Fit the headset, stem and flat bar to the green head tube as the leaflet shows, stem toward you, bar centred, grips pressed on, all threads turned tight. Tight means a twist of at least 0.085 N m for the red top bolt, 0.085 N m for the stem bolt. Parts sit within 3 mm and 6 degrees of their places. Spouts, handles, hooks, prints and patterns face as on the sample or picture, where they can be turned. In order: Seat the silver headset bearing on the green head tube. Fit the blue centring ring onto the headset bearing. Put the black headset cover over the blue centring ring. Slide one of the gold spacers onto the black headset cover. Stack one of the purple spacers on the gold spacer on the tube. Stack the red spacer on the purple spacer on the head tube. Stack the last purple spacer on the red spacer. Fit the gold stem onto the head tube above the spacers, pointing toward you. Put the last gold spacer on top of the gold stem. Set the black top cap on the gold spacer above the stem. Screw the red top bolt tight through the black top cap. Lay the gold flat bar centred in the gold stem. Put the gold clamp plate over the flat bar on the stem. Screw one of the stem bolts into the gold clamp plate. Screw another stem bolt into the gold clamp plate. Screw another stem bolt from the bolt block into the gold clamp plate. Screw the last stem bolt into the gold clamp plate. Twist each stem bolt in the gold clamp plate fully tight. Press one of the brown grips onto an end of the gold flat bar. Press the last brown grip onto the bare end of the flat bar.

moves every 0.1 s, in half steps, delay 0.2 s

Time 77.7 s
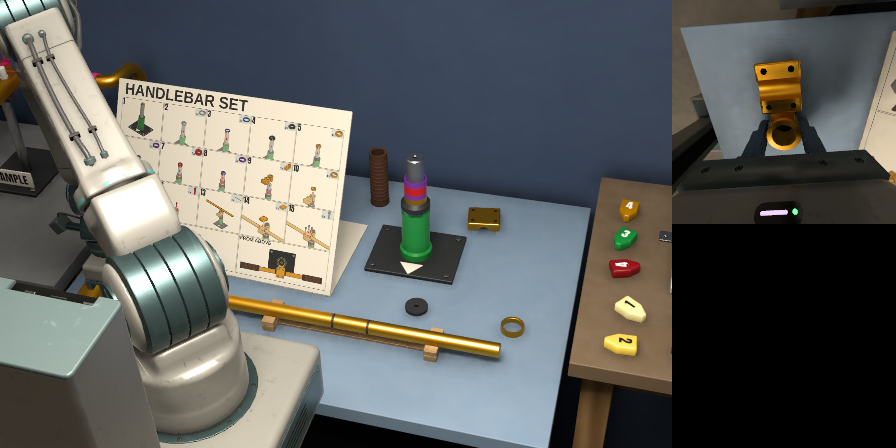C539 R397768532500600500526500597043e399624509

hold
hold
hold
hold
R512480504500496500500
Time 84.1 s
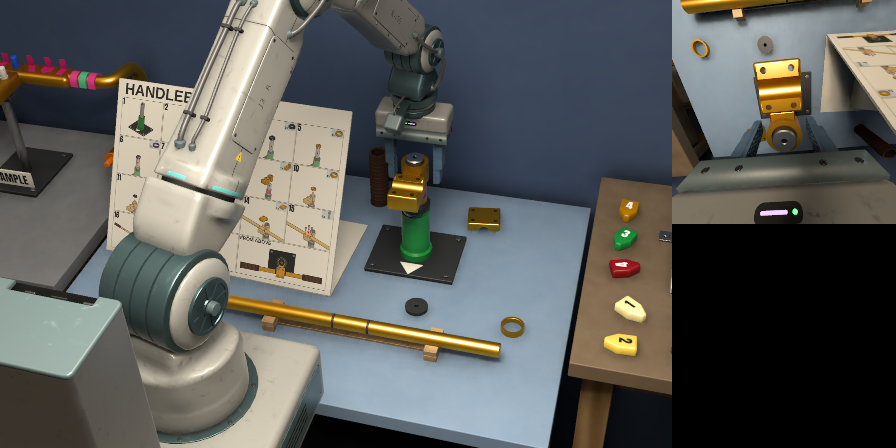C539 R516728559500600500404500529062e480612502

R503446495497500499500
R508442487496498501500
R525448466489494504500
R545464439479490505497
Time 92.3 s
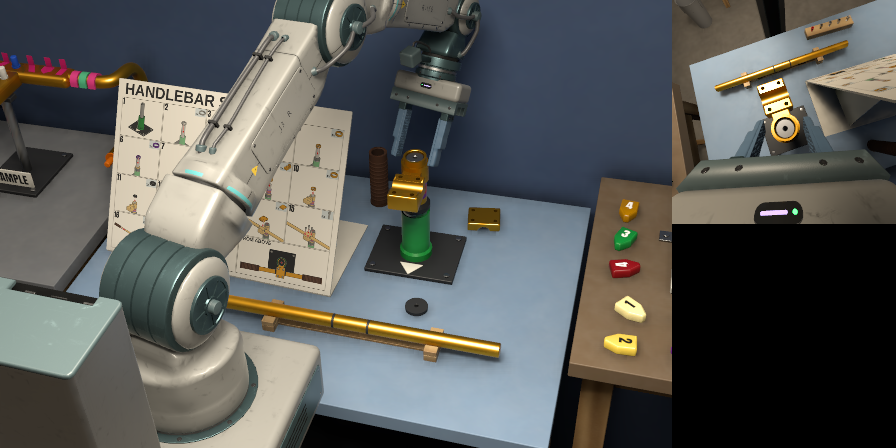C539 R515719558472585455415500553054e486636517

R515466487503526497500
R524476477505546496500
R534488470508560493500
R538498468508566493500
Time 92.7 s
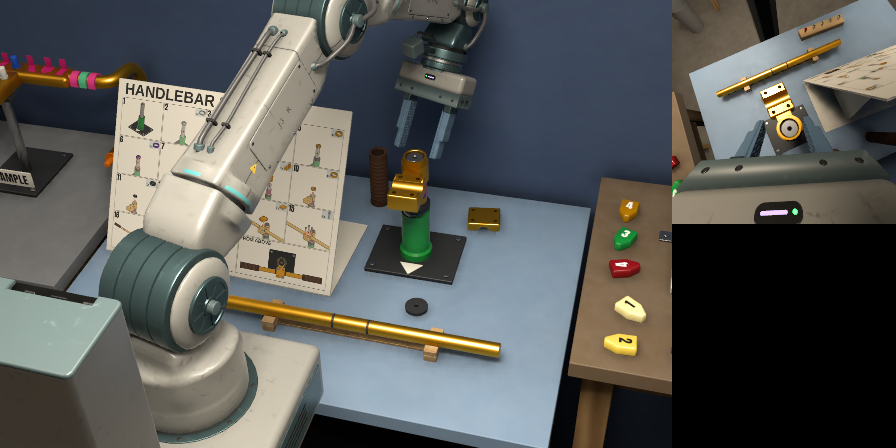C539 R517714556468586460422500563054e487633514

R538508468506568492500
R538514468505568490500
R535526465505566490500
R527538461503566491500
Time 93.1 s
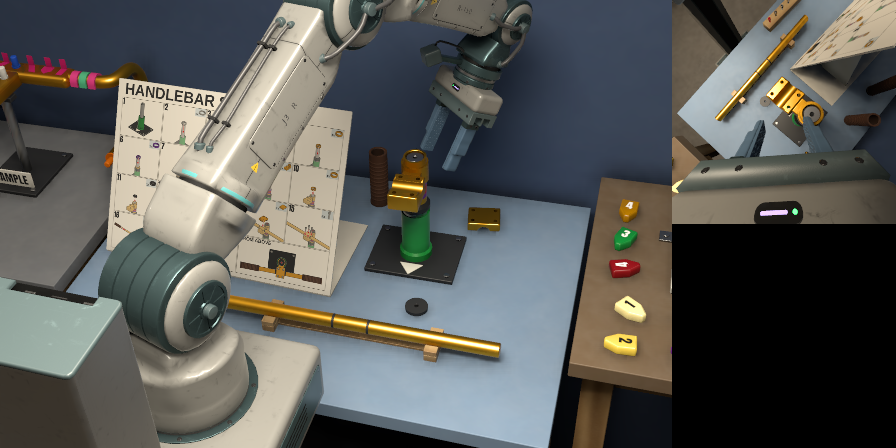C539 R525714550459589481459500591054e491625506

R513558456501560491500
R498570456501552491500
R483576457499540492500
R477574461498530494503
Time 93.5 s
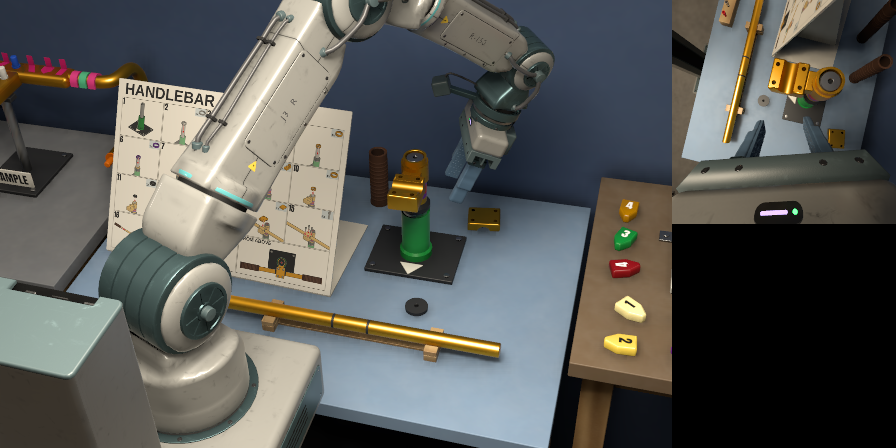C539 R529724542461592501503500600054e493619500

R470572468499520496500
R470570472499514498500
R468566475499510498500
R467562477499506498500
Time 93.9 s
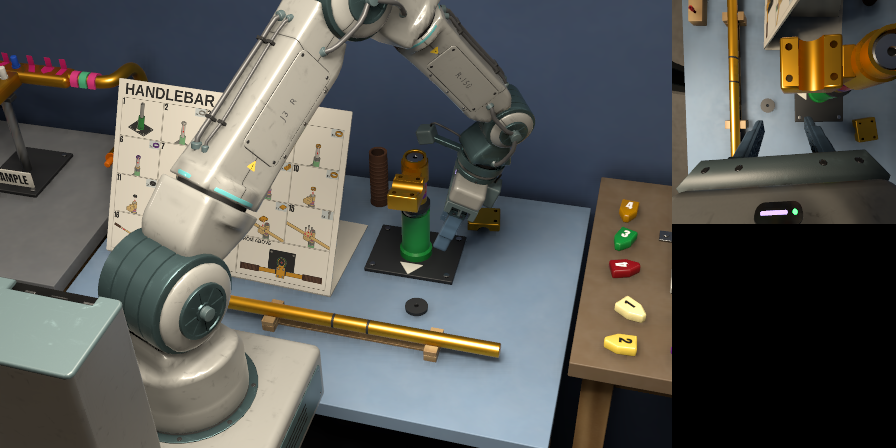C539 R523741533466594508524500597057e494619499

R465560478499504498500
R468558479
R470552480500502500500
R474544486
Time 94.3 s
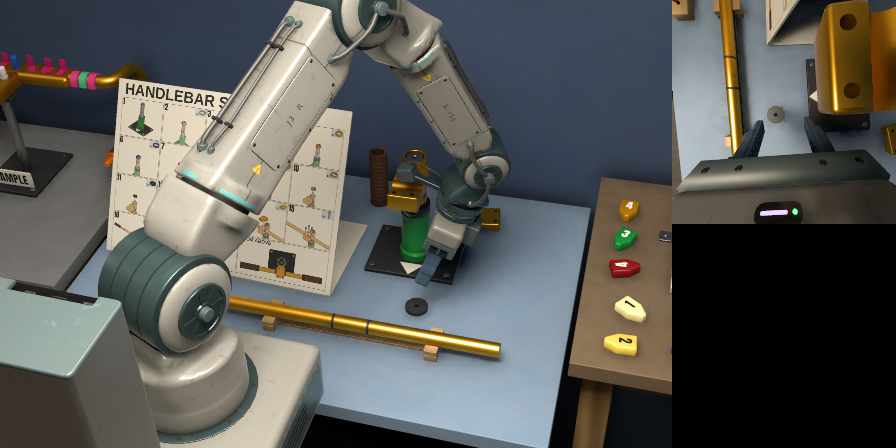C539 R516754529467594509528500596057e496623500

R485524492
R492508496
hold
R500500500
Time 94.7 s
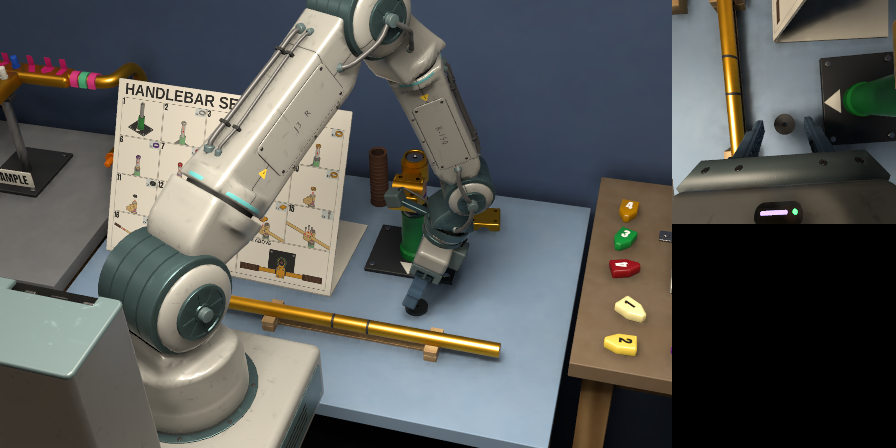C539 R513760527467594509528500596057e498625501

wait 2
R500514500
R501528502
R503536501
R502536499
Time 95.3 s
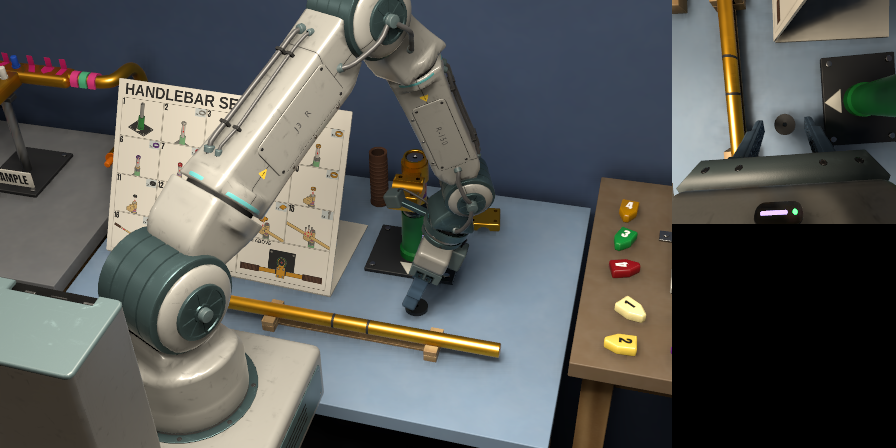C539 R513761527467594509528500596057e498626501

R502528499
R500520500
R500510500
hold
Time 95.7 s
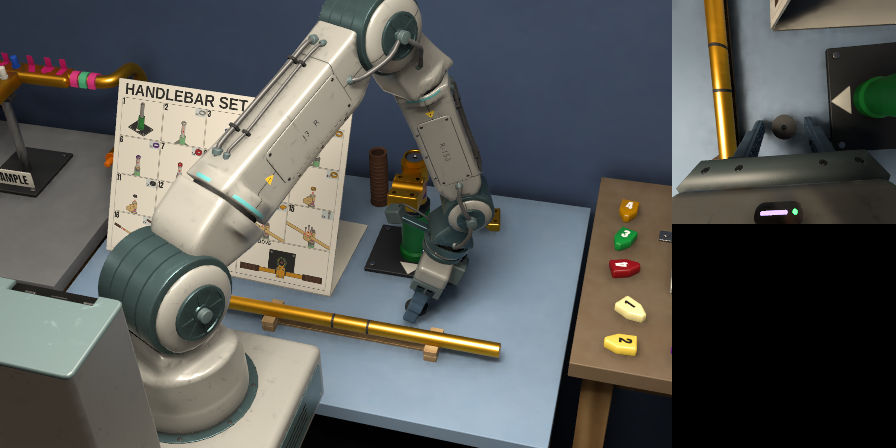C539 R513768527467594509528500596057e502632503

hold
R498498501
R498494501500500500460
R498494501500500500460
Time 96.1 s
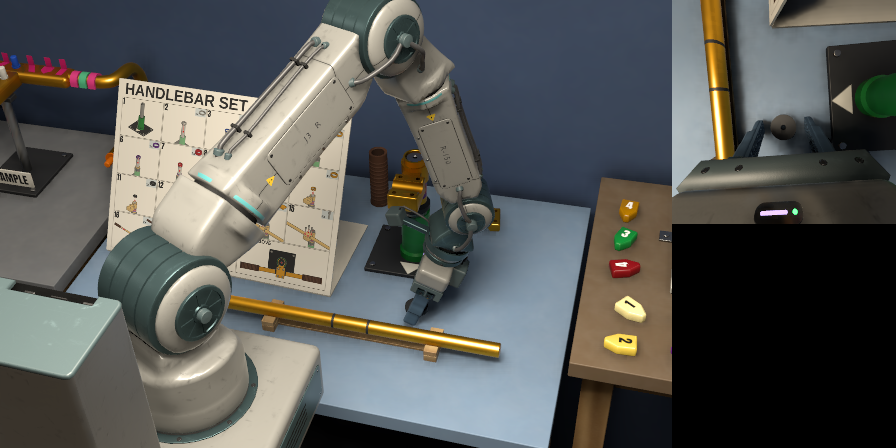C539 R513768527467594509528500596057e502632503

R499496498500500500461
hold
hold
hold
hold
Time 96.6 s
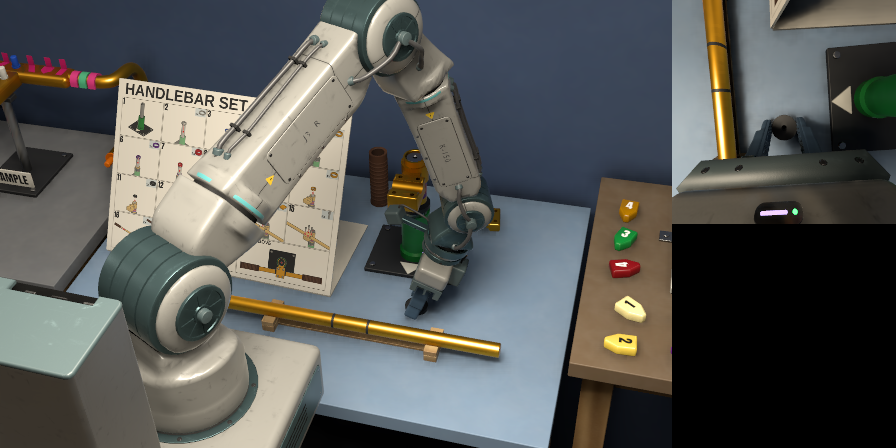C539 R513768527467594509528500596035e501631502

hold
R509474501
R517446501
R526414502500498500500
R531396504
R533382510500494500500
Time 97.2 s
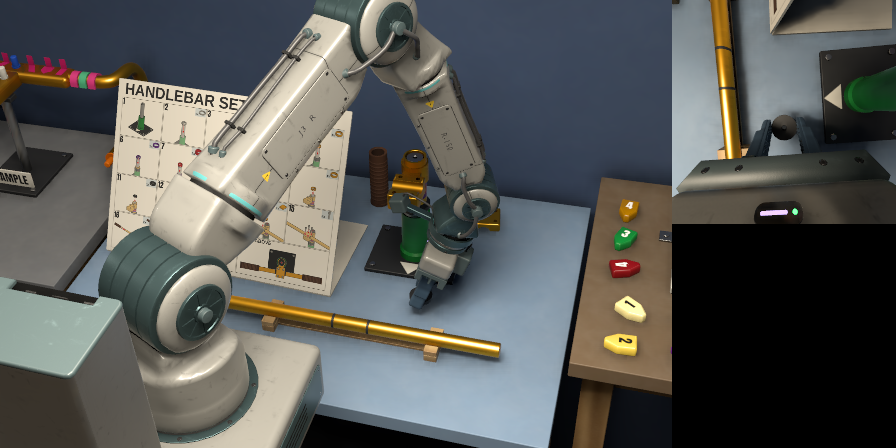C539 R516758527467594509528500596035e498625500

R530380515500492500500
R527380523500488500500
R522382535500482500500
R513390552499474503500
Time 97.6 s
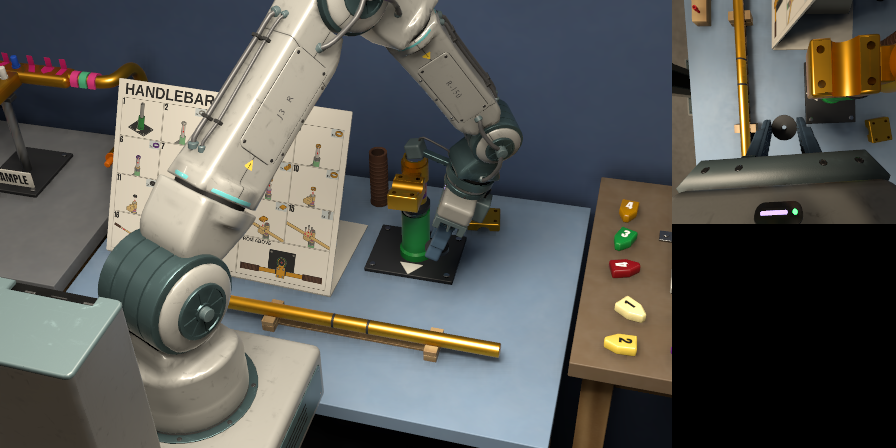C539 R523733530467594508523500597035e491612495

R504402568498466501500
R491424585500458500500
R481446593500454500500
R479480583500460500500
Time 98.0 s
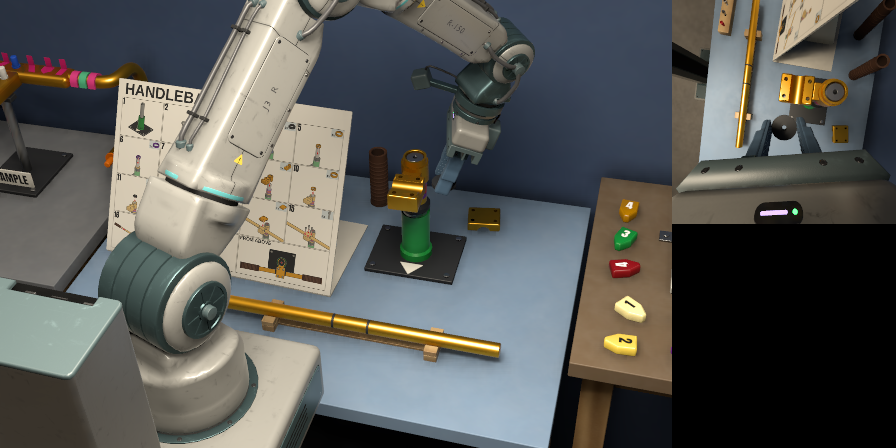C539 R524714541466594501504500600035e486609495

R486506564500470500500
R492524534501482502500
R498532513
R501524502
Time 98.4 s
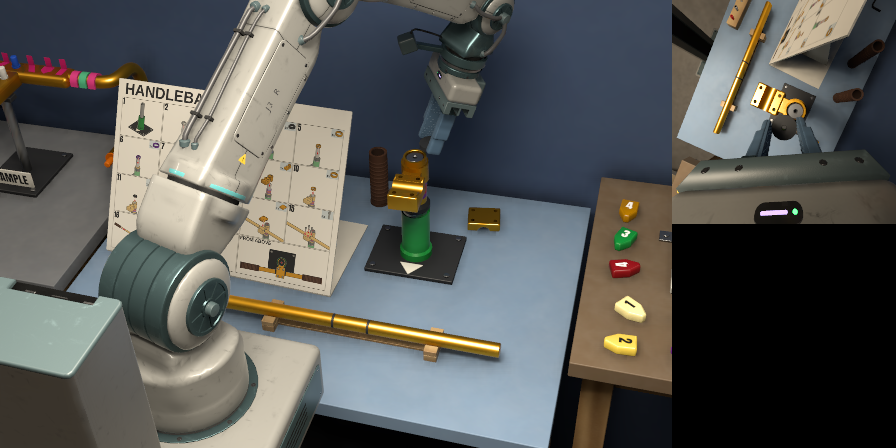C539 R520711557467594492477500597035e485617504

hold
hold
hold
R487502504
R475504508
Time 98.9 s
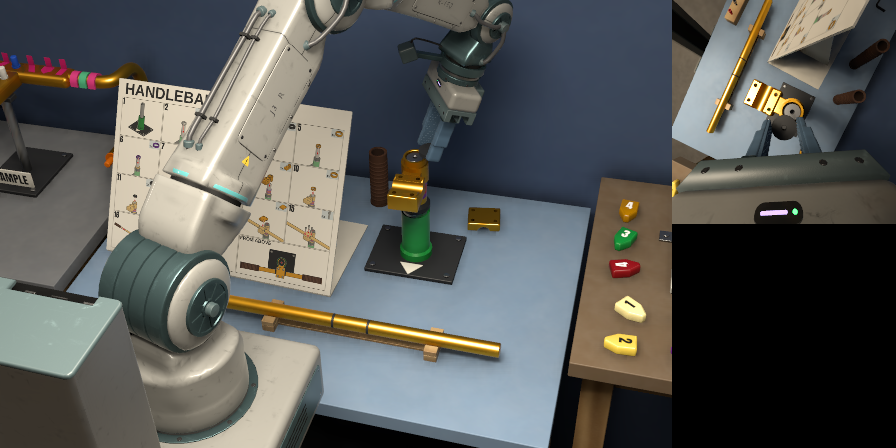C539 R520715557466594492477500597035e486619505

R468506513
R472506511
R484510508
R494512502
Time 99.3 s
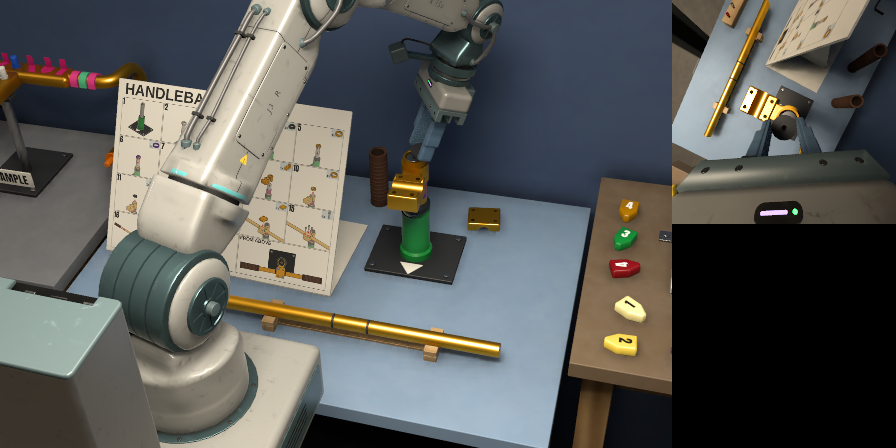C539 R516716559467594492477500597035e483618506

R499510498
hold
hold
R500504500500500500519
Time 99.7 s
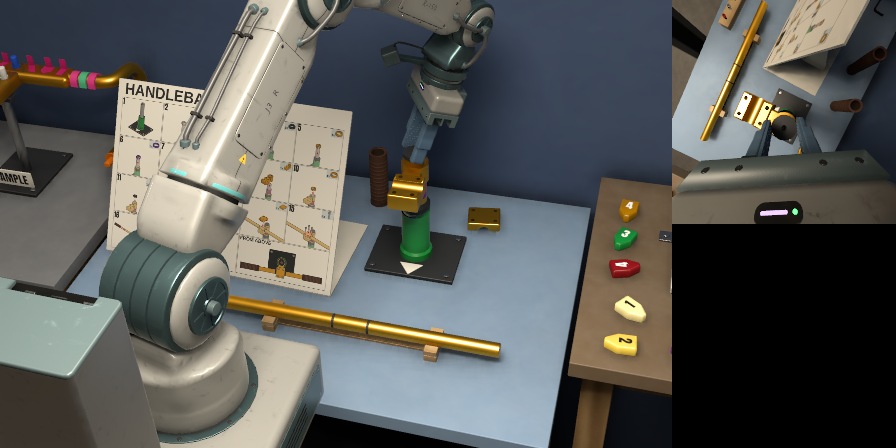C539 R514717559467594492477500597035e483618506

hold
hold
hold
hold
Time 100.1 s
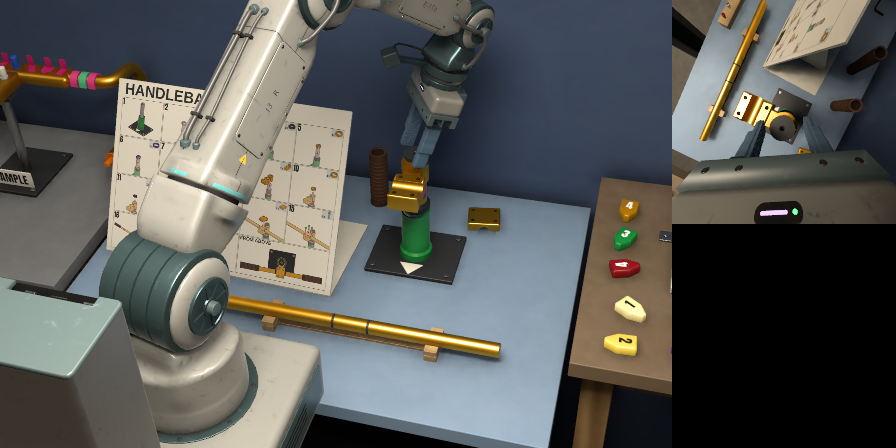C539 R514718559467594492477500597054e483618506

hold
R500488500
R500478500
R499480498
hold
R500500500
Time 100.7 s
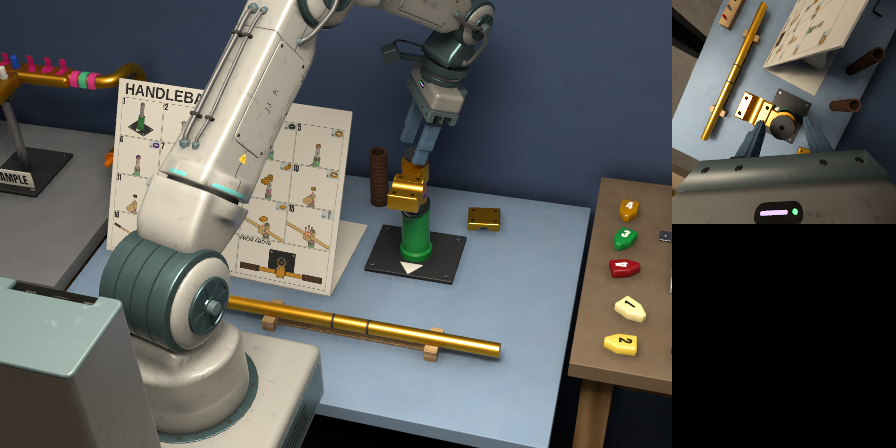C539 R514715559467594492477500597054e483617506

hold
hold
R501500504 B498500500
R503500509 B495500500
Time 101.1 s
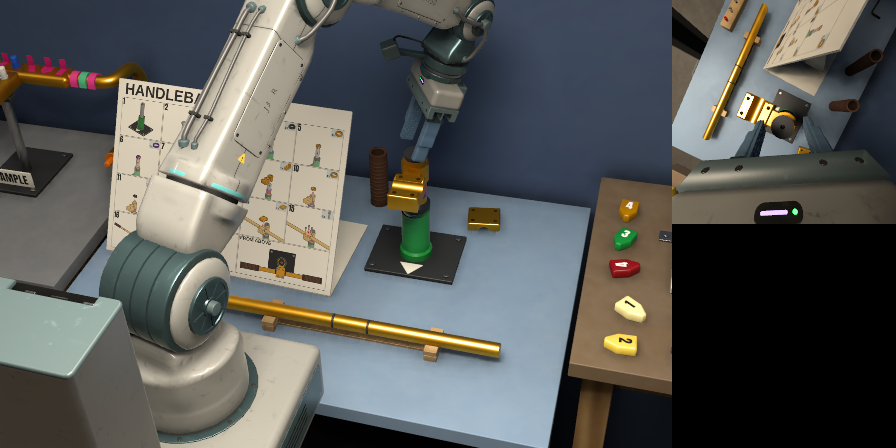C539 R514714559467594492477500597054e483617505

R505500515 B492500500
R506500519 B489500499
R508500523 B487500499
R509500527 B486500499
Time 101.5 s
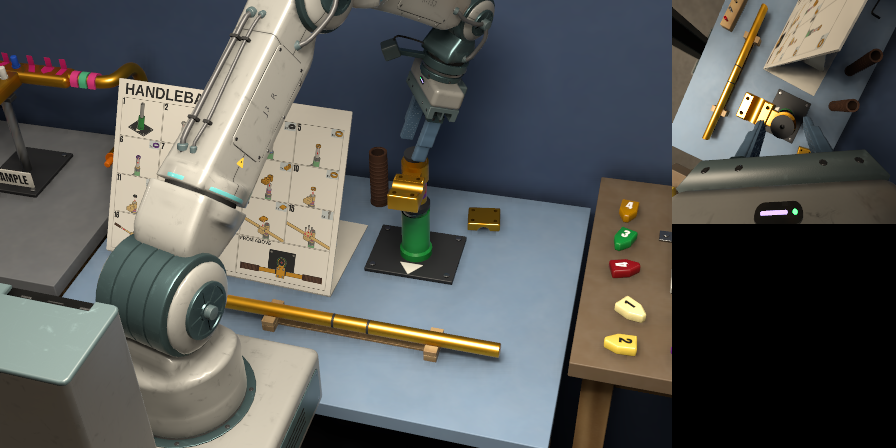C539 R514715559467594492477500597054e483618505

R509498527 B486500499
R509500527 B486500500
R506500525 B487500500
R505500521 B489500500
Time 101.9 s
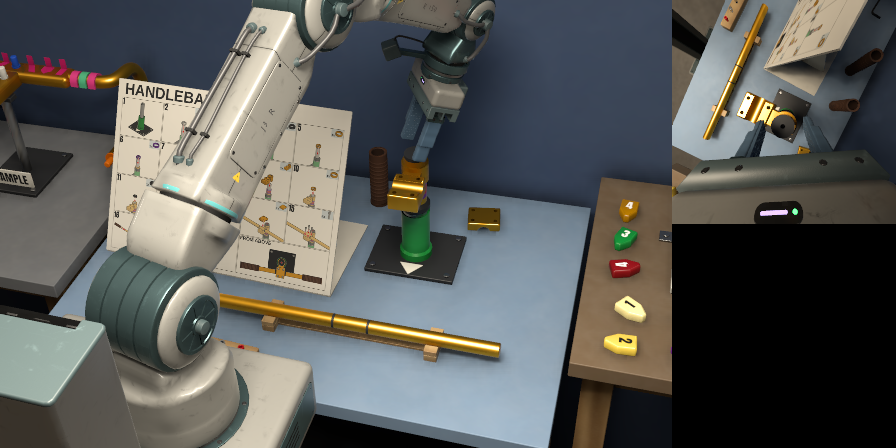C539 R515714559467594492477500597054e483624501

R504500518 B491500500
R503500509 B494500500
R501500504
hold
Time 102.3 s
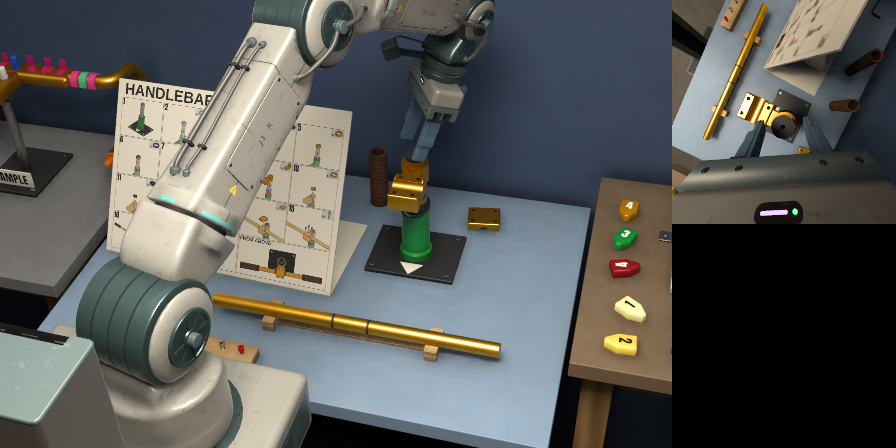C539 R514714559467594492477500597054e482627500

hold
hold
hold
R488486489499490498500
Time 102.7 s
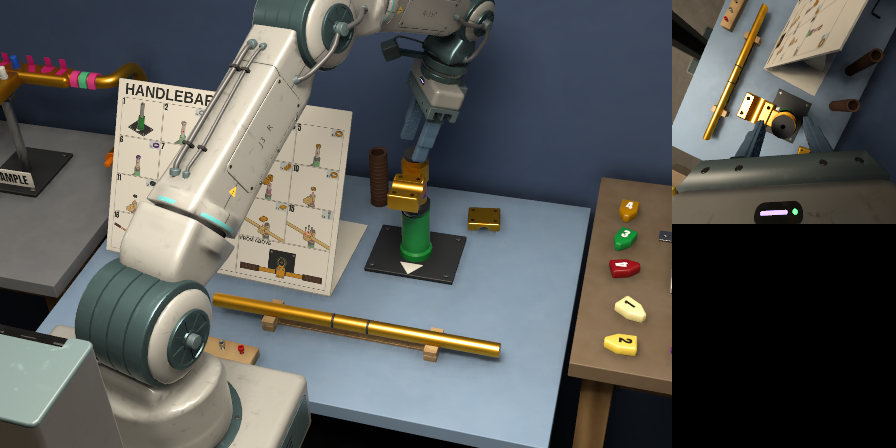C539 R514715559467594492477500597054e482627499

R472476474501478496495
R445480451504460492500
R426496432505444490495
R413512424505432490500
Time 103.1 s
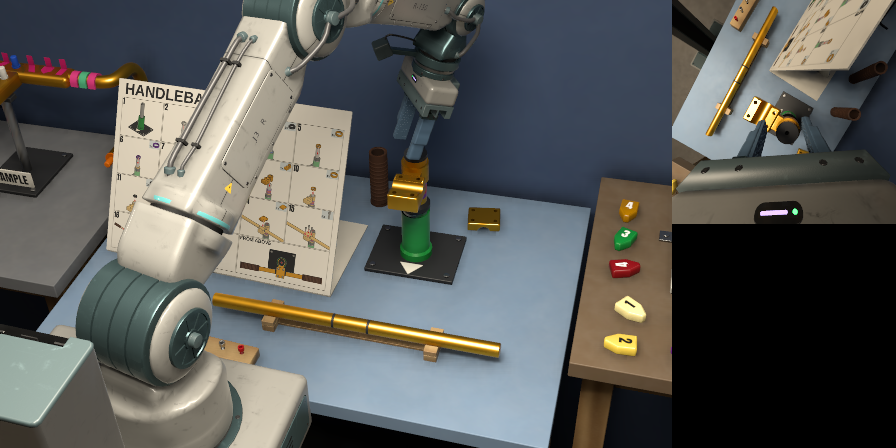C539 R511712556469595490467500594049e480623498

R411520422507430489495
R410526421509430490500
R410530421509428490496
R408536421510428492500
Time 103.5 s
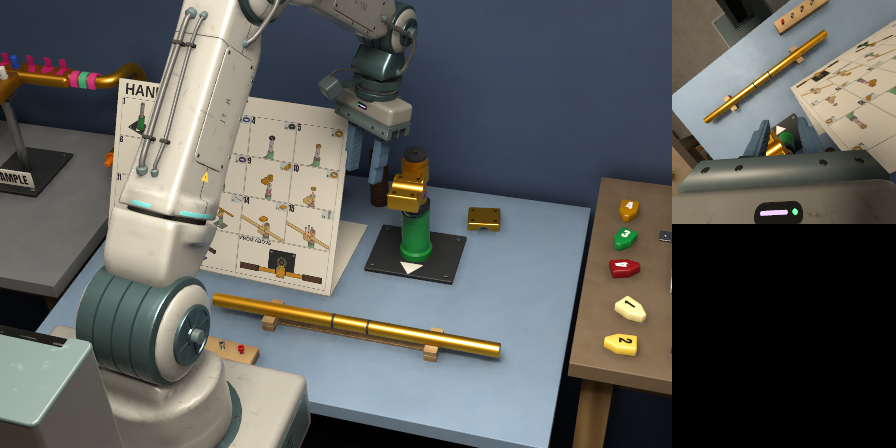C539 R493714540484597484427499569040e467607490

R409540423511430494496
R411546424511432496500
R411552429510432499497
R414562432511434501500
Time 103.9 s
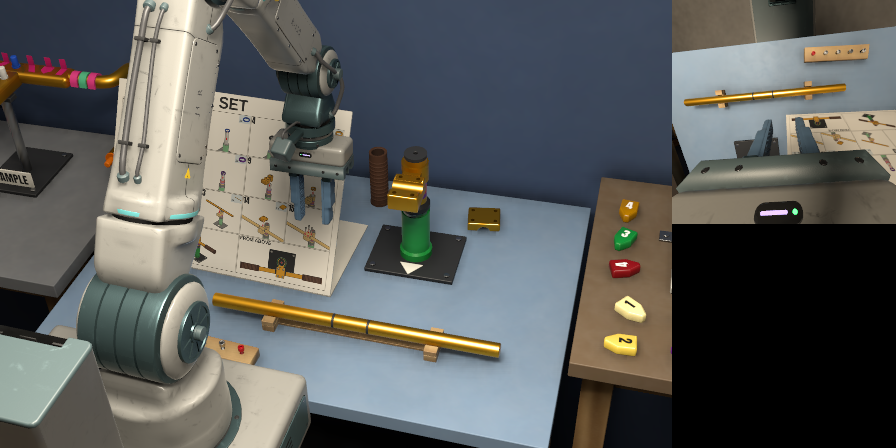C539 R474722524497599487403500524032e457596480

R417570435511438501497
R425578441511444502500
R432584449509452503500
R446586459508462504500
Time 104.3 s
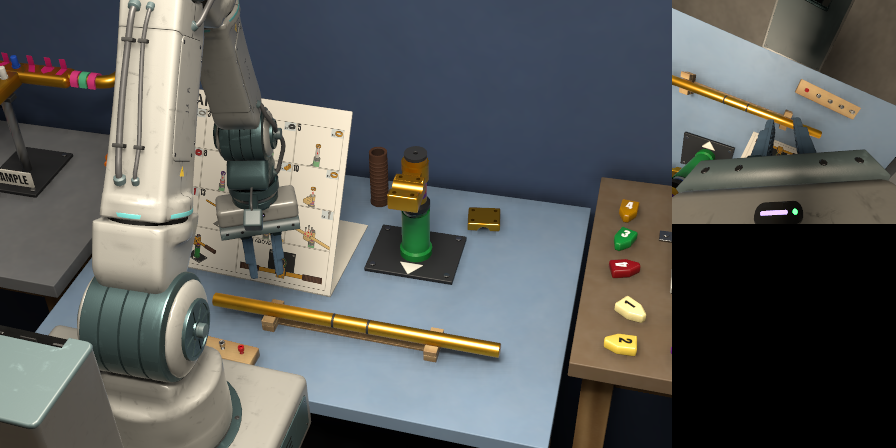C539 R455737508501600496404500473026e451596481

R460582469505470503500
R478566484503484501500
R492548494500494500497
R500524500500500500497
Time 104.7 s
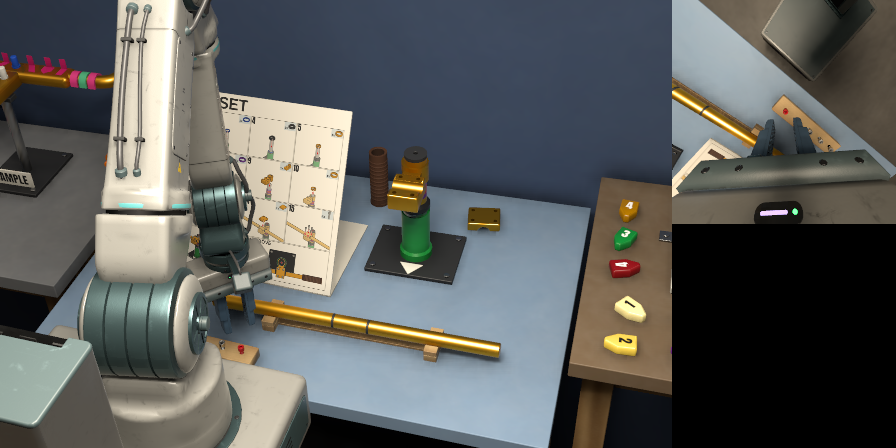C539 R446754501500600500412500453026e445607496

R502508499
hold
hold
hold
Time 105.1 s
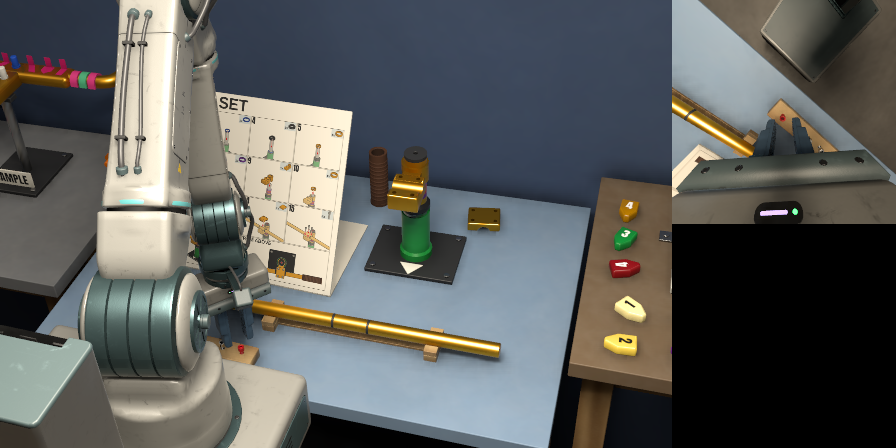C539 R446757501500600500412500453023e444610499

hold
R502510499
R504522499
R502528499
R501522502
R500512500
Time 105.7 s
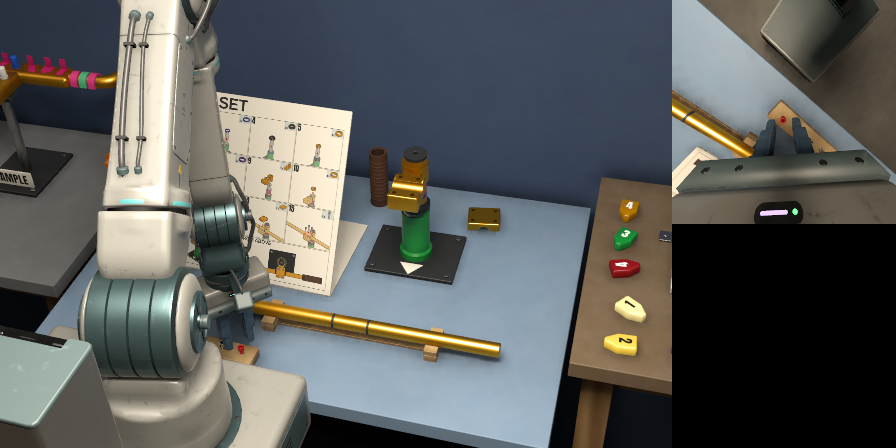C539 R446759501500600500412500453023e444612501

R500504500
hold
hold
R500500500500500500477
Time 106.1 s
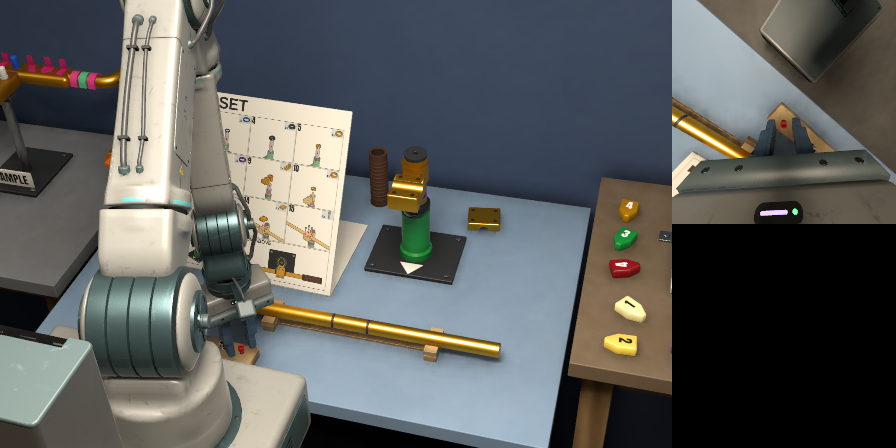C539 R447762501500600500412500453023e444615503

hold
hold
hold
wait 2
R500482500
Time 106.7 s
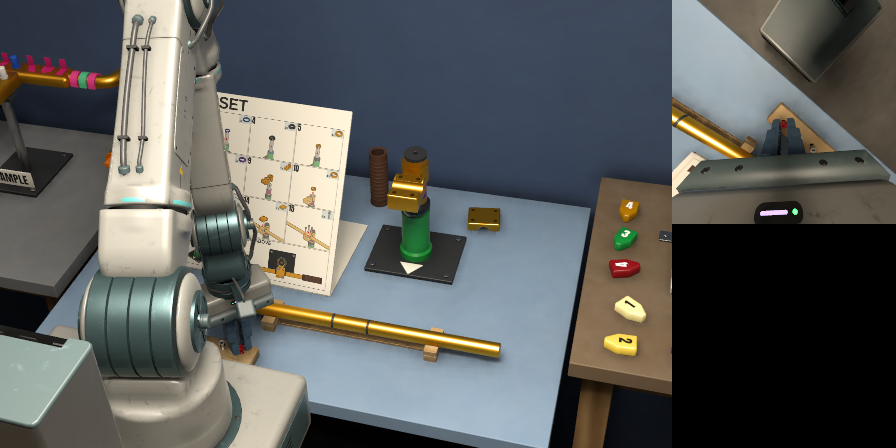C539 R447762501500600500412500453008e444615503

R503464501500498500500
R511448507500490500500
R520440516500480500500
R541430533500462500500
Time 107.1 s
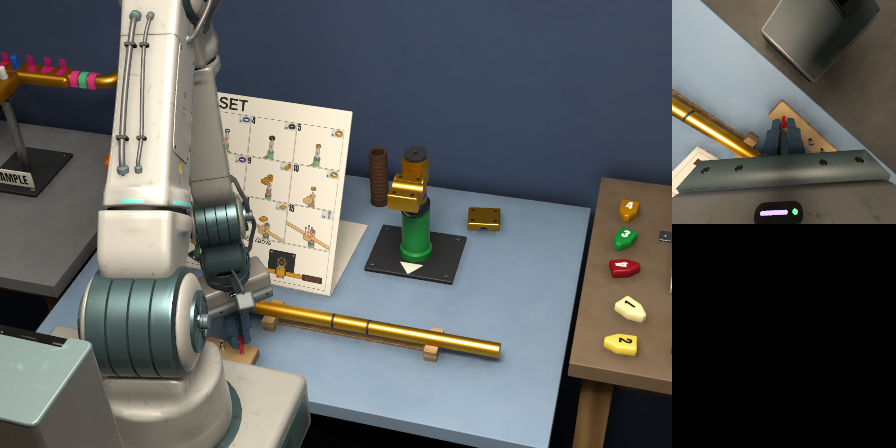C539 R447758502500600500413500452008e444612500

R560426547500444500500
R574426557500432500500
R578428562500430500500
R578432562500430500500
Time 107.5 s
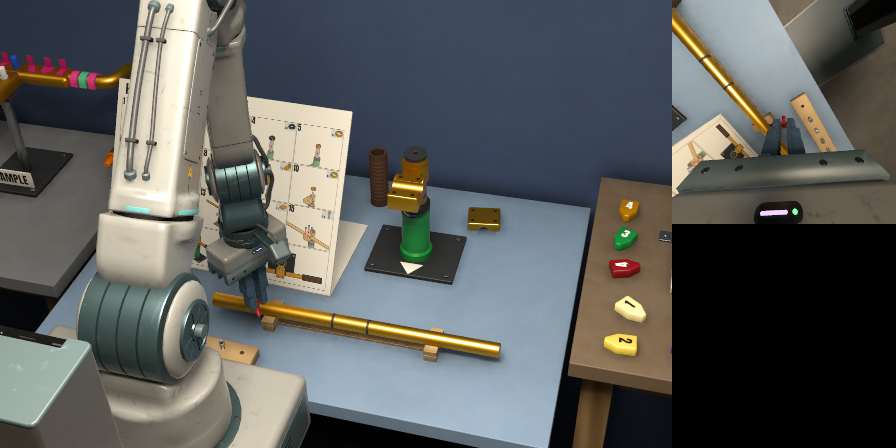C539 R456743509500600500432500427008e455600487

R577436560500428500500
R575438559500428500500
R575440561499428498500
R574442562499428498500
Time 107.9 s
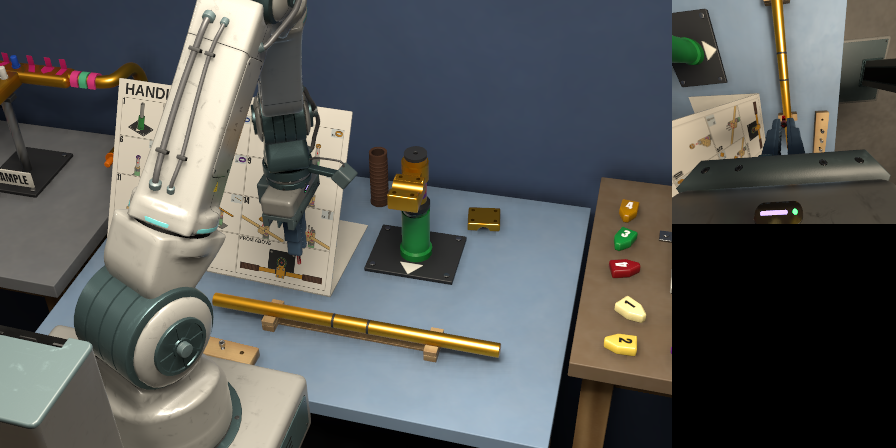C539 R472729522500600500477500403008e473597473

R574442562500428500500
R575444561500430500500
R575444561500430500500
R574446562500428500500
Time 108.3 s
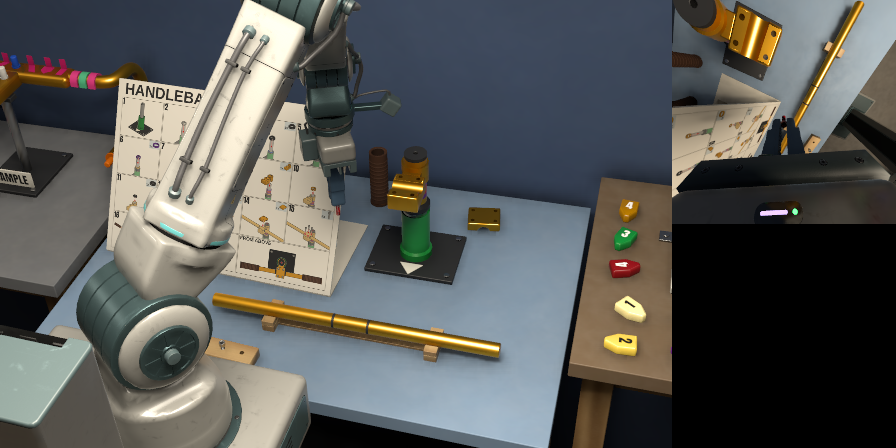C539 R487716535500600500527500404008e484600468

R574448562500428500500
R573454560500428500500
R572460558500430500500
R561476549499442498500
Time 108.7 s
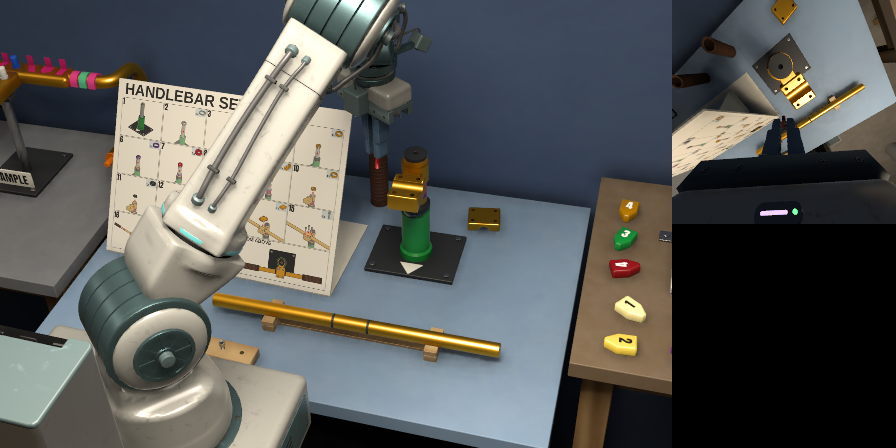C539 R505704550500600500575500434008e497610469

R547492539499456498500
R525512523500474500500
R510524509500488500500
R503520501
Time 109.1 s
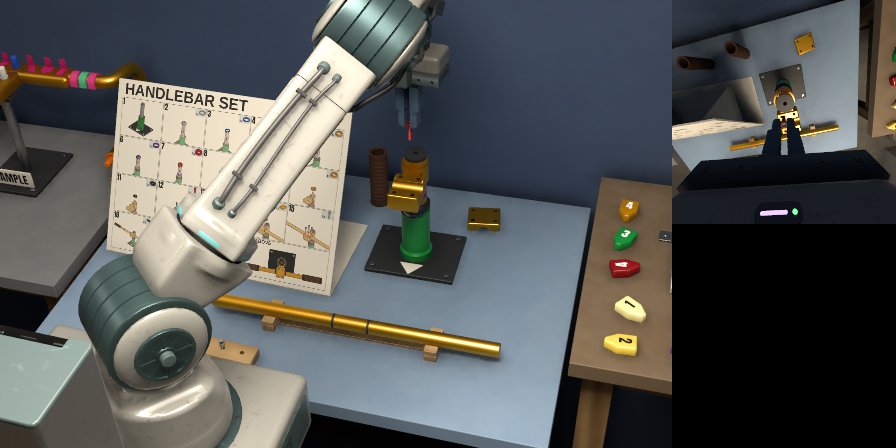C539 R514701557500600500592500461008e501617473

hold
hold
hold
R501512502
R502524506
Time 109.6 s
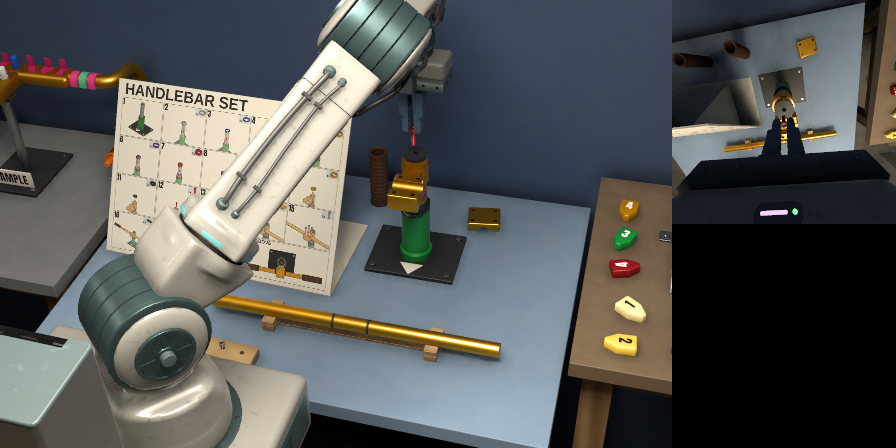C539 R515704558500600500593500463008e502620475

R504528505
R503524503
R502520499
R500518500
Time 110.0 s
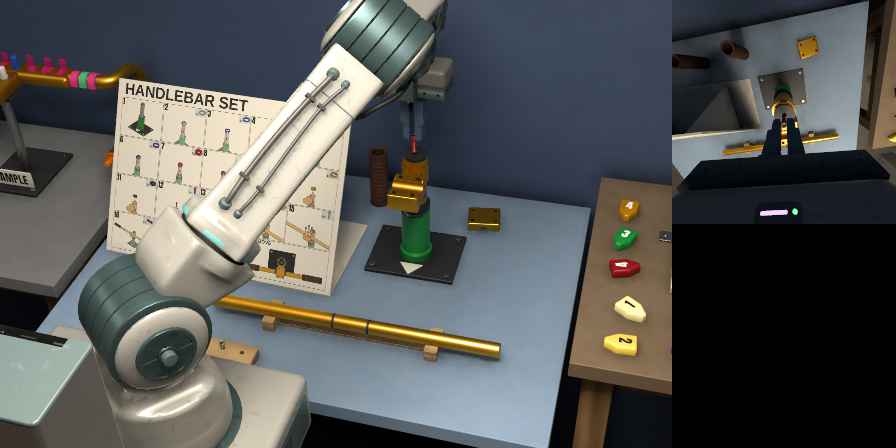C539 R515709559500600499593500463008e503622476

hold
hold
R500512500
R500518500
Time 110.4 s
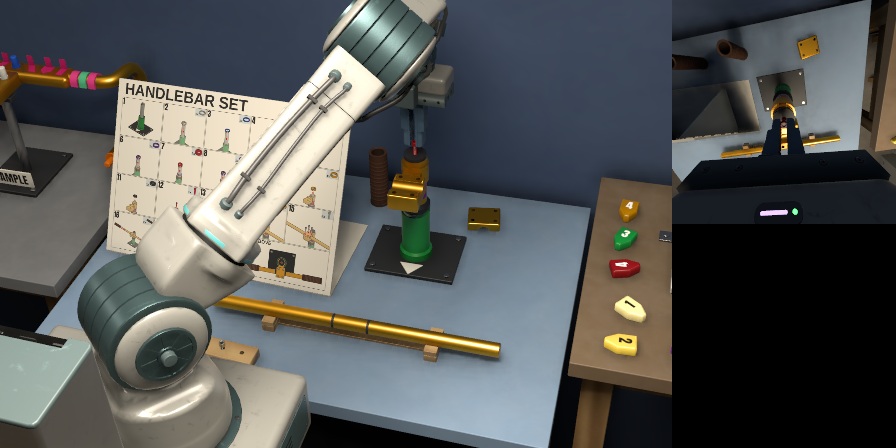C539 R516711559500600500593500463008e503623477

R499520498
hold
hold
R499512498
R499504498
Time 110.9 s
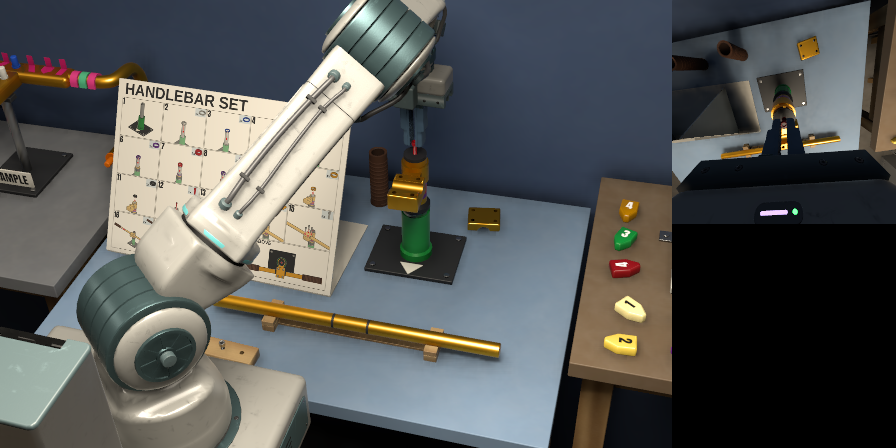C539 R515711559501600500593499463008e503623477

R500500500
R501500502
R499504503
R501508502
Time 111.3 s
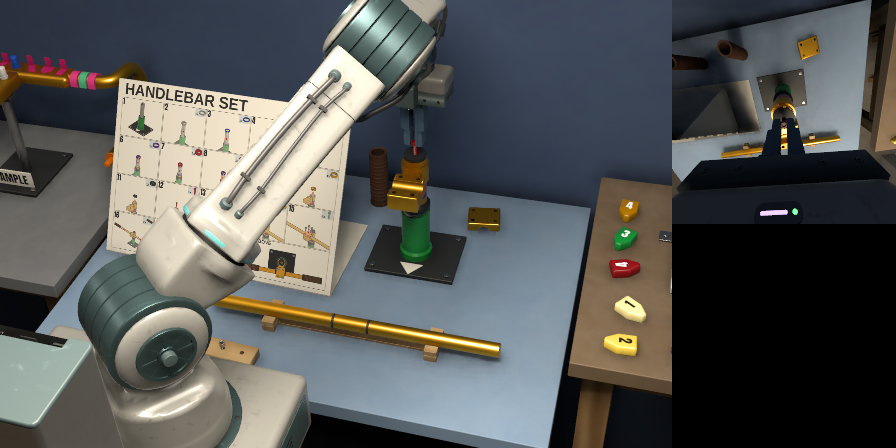C539 R515711559500600500593500463007e503623477

hold
R500508500
hold
hold
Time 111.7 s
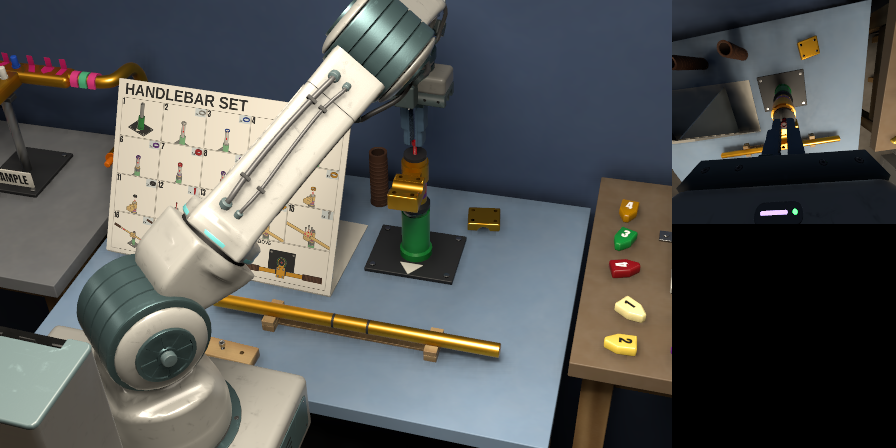C539 R516711559500600500593500463008e503623477

R499502498
R499498496
R498502494
R498508494
hold
